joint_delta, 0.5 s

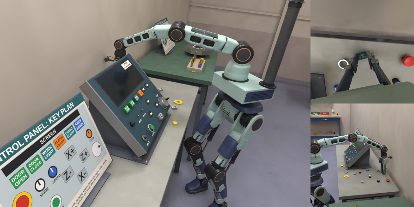R joints 32 75 -14 43 17 60 -23, 596 -422 826, 7 -4 -100, -35 -94 1, 32. Torso joints 389. Base. Camera 991 962 1480, -39 -79 -47, -91 40 9

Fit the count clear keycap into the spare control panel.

R489475480519518511498490 T499 B500500500
